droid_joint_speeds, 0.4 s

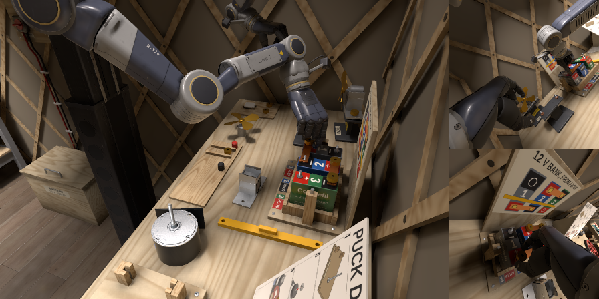R joints -23 52 -52 53 3 -101 103, 522 66 131, 0 0 -100, 70 -71 0, 16, tips 14 25 125, 15 67 125, 7 45 63, -10 43 56, -22 42 51. L joints 20 99 131 116 -59 -116 -164, 364 347 260, 48 -21 -85, -78 35 -52, 31, tips 15 -15 125, 15 -78 125, 6 -43 74, -10 -41 66, -22 -39 59. Torso joints 710. Base. Camera 579 -625 574, -34 75 -57, 92 38 -5

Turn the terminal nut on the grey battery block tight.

[0.98, -0.34, -0.52, 0.95, 0.29, 1.08, -1.94, 0.83, 0.001, -0.003, -0.002, 0.000, 0.000, 0.000, 0.000, -0.001, 0.006, 0.000, -0.003, 0.004, 0.000, 0.000, 0.000, 0.01, -0.01, 0.00, -0.01, 0.00, 0.00, 0.01, 0.68, 0.000, 0.000, 0.000, 0.000, 0.000, 0.000, 0.000, 0.000, 0.000, 0.000, 0.000, 0.000, 0.000, 0.000, 0.000, 0.001, 0.000, 0.000, 0.000]
